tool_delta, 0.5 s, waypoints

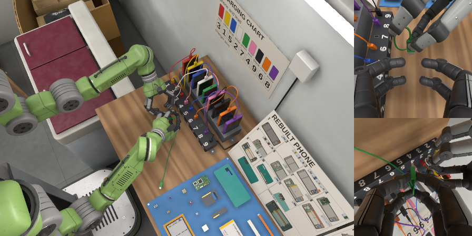R -32 1042 479, 34 59 73, -43 -59 68, 2, tips 18 -8 145, 18 10 146, -18 5 147, -18 -4 147. L -73 1066 520, 31 78 -54, -87 0 -50, 24, tips 18 20 130, 18 -20 130, -18 -19 131, -18 20 131. Base. Camera 1172, -1 91 42, 100 2 0

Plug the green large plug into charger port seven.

R464461524534500473498t500528482i500459470m500458466r500542465 L491502513510526494499t500500500i500500500m500499499r500500499 B500500500
